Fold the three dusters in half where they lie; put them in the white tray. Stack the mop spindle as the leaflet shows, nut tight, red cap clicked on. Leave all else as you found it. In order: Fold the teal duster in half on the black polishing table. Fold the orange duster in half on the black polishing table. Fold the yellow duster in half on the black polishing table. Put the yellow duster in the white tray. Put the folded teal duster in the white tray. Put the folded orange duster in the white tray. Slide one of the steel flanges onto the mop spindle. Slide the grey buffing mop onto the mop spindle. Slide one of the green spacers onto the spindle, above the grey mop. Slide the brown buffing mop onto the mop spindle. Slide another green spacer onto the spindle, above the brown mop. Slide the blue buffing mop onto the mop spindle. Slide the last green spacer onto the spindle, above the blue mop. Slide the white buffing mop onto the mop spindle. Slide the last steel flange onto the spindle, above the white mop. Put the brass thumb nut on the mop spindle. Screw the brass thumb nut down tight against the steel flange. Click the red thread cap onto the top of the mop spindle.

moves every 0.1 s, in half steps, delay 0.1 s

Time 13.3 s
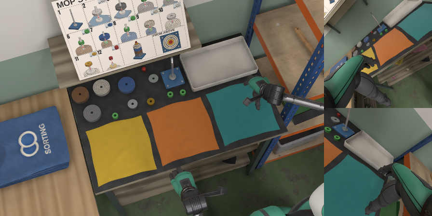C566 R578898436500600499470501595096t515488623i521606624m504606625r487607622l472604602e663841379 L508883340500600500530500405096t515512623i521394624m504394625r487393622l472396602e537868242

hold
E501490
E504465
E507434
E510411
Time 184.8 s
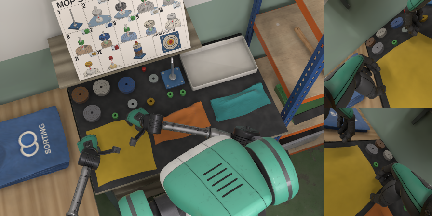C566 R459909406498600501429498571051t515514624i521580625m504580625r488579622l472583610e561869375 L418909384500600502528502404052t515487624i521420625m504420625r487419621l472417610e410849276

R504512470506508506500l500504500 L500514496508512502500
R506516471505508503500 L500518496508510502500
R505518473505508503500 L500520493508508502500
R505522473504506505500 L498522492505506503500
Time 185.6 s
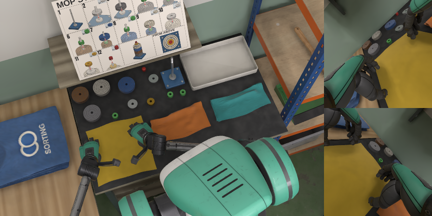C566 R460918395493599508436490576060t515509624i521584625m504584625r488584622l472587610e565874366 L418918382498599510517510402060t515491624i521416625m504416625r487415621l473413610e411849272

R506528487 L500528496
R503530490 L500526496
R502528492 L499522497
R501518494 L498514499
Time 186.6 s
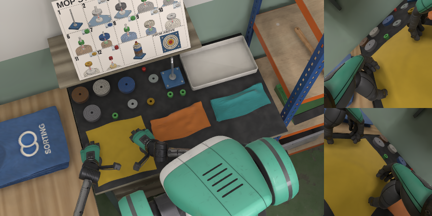C566 R461925393493599508436490576060t515509624i521584625m504584625r488584622l472587610e566876363 L418924381498599510517510402060t515491624i521416625m504416625r487415621l473413610e413851272

L500504500
R500504500 L499504502
L499504502
hold
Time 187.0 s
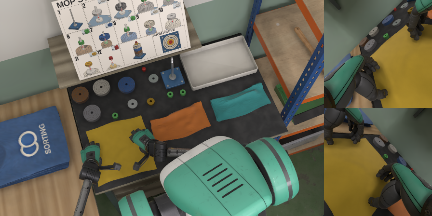C566 R461925393493599508436490576060t515509624i521584625m504584625r488584622l472587610e565876363 L418925381498599510517510402060t515491624i521416625m504416625r487415621l473413610e413852272

L500502500
Lt500499500
hold
Rt501501500
R501502503 L499502502
R499504506 L497502505
R497504510 L497502510
R497502512 L497504512
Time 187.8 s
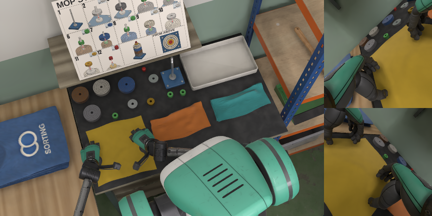C566 R461925393493600507436490576062t516507624i521584625m504584625r488584622l472587610e565876364 L417925382498600510517510402062t515493624i521416625m504416625r487415621l473413610e413852273

R495502516t500504500 L495502516t500496500
R494502517t499505500 L494502517t500494500
R494502517 L494502517503500499500t500493500
R496502519t499506500 L494502517
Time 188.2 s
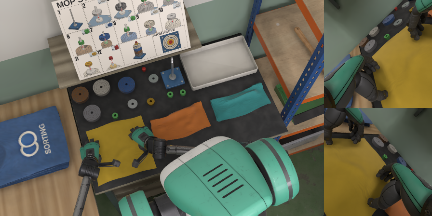C566 R460925396493600507436490576063t516506624i521584625m504584625r488584622l472587610e564875365 L417925385498600510517510402062t515493624i521416625m504416625r487415621l473413610e413854275

R496502519t498507500 L494500517t500493500
R493502519 L494502517
R493500519 L494502517
R494500517502500501500t498506500 L495500516
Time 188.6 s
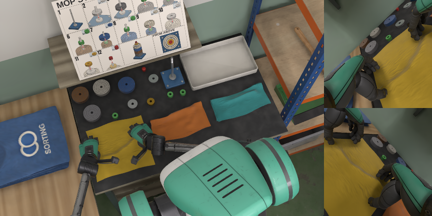C566 R459925400494600507436490576059t515510624i521584625m504584625r488584622l472587610e562874366 L416925388498599510517510402059t515490624i521416625m504416625r487415621l473413610e413855278

R495502516 L495502516
R496502514 L496502514
R496500514t499502500 L494502513
R497502512 L496500511
